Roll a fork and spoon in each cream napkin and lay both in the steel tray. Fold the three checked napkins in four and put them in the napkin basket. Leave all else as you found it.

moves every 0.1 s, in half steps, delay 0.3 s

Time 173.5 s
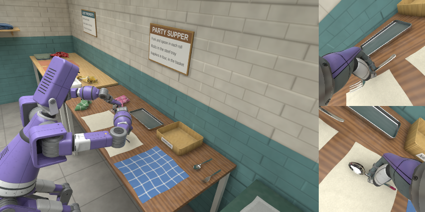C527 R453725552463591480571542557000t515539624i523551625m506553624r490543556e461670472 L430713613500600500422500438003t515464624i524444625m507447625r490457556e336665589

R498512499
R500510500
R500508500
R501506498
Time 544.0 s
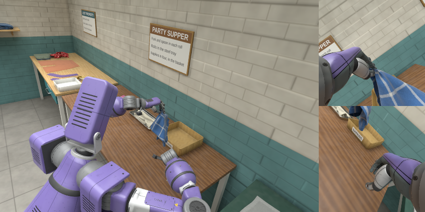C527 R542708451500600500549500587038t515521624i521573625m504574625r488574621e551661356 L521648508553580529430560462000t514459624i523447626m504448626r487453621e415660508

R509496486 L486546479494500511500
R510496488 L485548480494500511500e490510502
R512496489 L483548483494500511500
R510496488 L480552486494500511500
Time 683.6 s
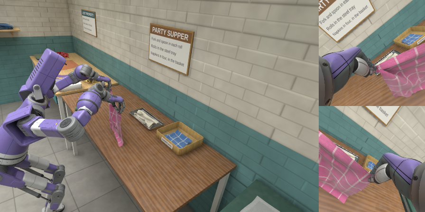C527 R450660531517598510584480551000t512541625i519550625m504553627r488547621e412639441 L417654593519597512418523448000t514452623i522446627m503453625r487453621e342644627

L490500497500496500500e496490499
hold
L500500500
R500498500
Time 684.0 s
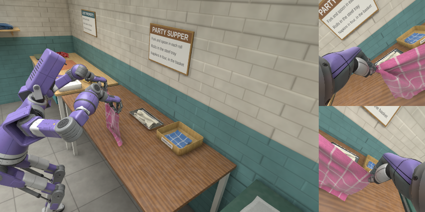C527 R448660530518598511584479551000t512541625i519550625m504553627r488547621e411639440 L412654591520597514421524444000t515452623i522446627m503454625r487453621e340639627

hold
hold
hold
hold
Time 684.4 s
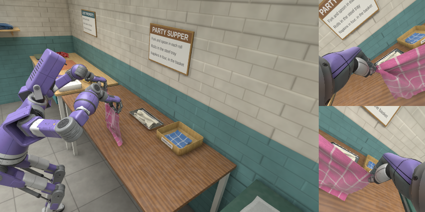C527 R448660530517598511584479551000t512541625i519550625m504553627r488547621e412639440 L412654591520597514421524444000t515452623i522446627m503454625r487453621e340639627

hold
hold
hold
hold
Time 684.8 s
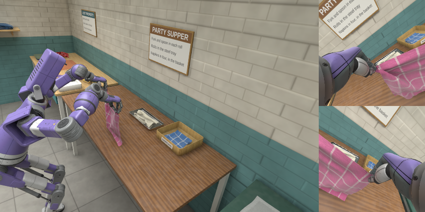C527 R448660530517598511584479551000t512541625i519550625m504553627r488547621e412639440 L412654591520597514421524444000t515452623i522446627m503454625r487453621e340639627

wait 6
L503508503
R503500500 L509516505499500502500
R507500504499500502500 L516524508497500503500
R512500504497500503500 L524524509497500503500
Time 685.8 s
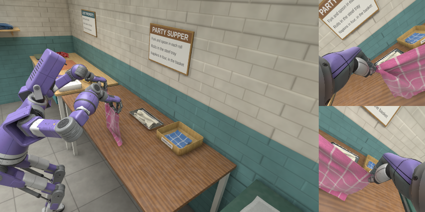C527 R448660530517598511584479551000t512541625i519550625m504553627r488547621e412639440 L412654591520597514421524444000t515452623i522446627m503454625r487453621e340640627

R516502505 L531520513497500503500
R519502508499500502500 L536514516497500503500
R525502510499500502500 L542508519497500503500
R530504511497498503500 L543508520497500503500
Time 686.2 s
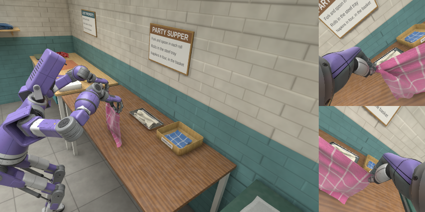C527 R450660531516598510584481551000t512541625i519550625m504553627r488547621e412638441 L416659593518598512420522444000t515452623i522446627m503454625r487453621e342642627

R531506513 L545506521497500503500
R531506513499500502500 L545506521499500504500
R533504514499500502500 L543506520e517498488
R533504514499500502500 L543506520499502502500e513496490
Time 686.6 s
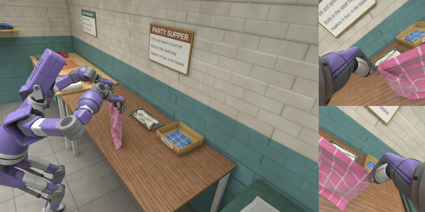C527 R455661533514599509584483552000t512541625i519550625m504553627r488547621e414639445 L425661597515598510420518443000t514452623i522446627m503454625r487453621e346644626

R533504514 L542504519
R533504514 L542504519499504502500
R531506513500500500500 L540506517499504502500
R527506512 L533504517499502502500
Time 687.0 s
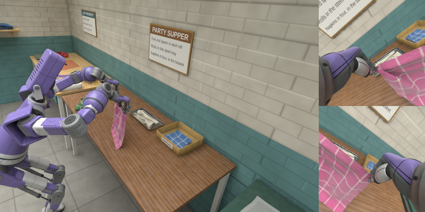C527 R462662536513599508584485552000t512541625i519550625m504553627r488547621e416639450 L434662601513599509419516444000t514451623i522446627m503454625r487453621e349644623

R521504509499500502500 L524504512
R513500506 L516502508500502500500
R507500504
R503500500 L503500500
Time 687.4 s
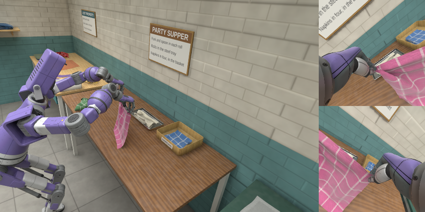C527 R468663538512599507584486552000t512541625i519550625m504553627r488547621e417640454 L442663604511599508417514445000t514451623i522446627m503454625r487453621e353644620

hold
L500500500
hold
hold
